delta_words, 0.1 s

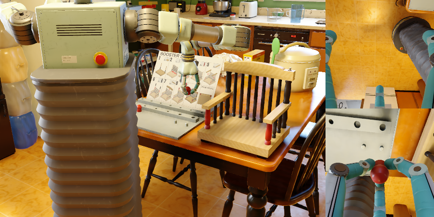R 109 535 1590, 0 100 1, 51 1 -86, 19, tips 0 -17 145, 15 9 145, -16 9 145. L -518 248 1739, 0 100 0, 100 0 -2, 142, tips 0 82 147, 71 -41 147, -71 -41 147. Base. Camera 712, -1 36 93, 100 2 0

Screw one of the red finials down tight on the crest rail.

R right 64 up 40 near 34 ccw 6 close 14t500519490i476487484m523486485 L right 0 B500500500
